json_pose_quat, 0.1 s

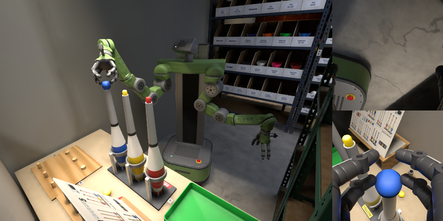R 680 -240 1146, 78 45 -43, 50 -87 1, 18, tips 18 -17 147, 18 17 146, -18 24 148, -18 -23 148. L 187 561 513, 0 0 -100, 94 33 0, 126, tips 18 74 147, 18 -74 147, -18 -74 147, -18 74 147. Base. Camera 1274 258 1341, -84 -31 -45, -32 95 -5
{"right": {"position": [0.680, -0.240, 1.146], "rotation": [0.135, -0.818, -0.219, -0.515], "gripper": 0.018, "thumb": [0.018, -0.017, 0.147], "index": [0.018, 0.017, 0.146], "middle": [-0.018, 0.024, 0.148], "ring": [-0.018, -0.023, 0.148]}, "left": {"position": [0.187, 0.561, 0.513], "rotation": [0.003, 0.580, 0.815, -0.001], "gripper": 0.126, "thumb": [0.018, 0.074, 0.147], "index": [0.018, -0.074, 0.147], "middle": [-0.018, -0.074, 0.147], "ring": [-0.018, 0.074, 0.147]}, "base": [0.000, 0.000, 0.000]}

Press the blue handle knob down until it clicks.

{"right": {"position": [0.683, -0.242, 1.133], "rotation": [0.137, -0.821, -0.218, -0.510], "thumb": [0.018, -0.016, 0.146], "middle": [-0.018, 0.005, 0.143], "ring": [-0.018, -0.007, 0.144]}}
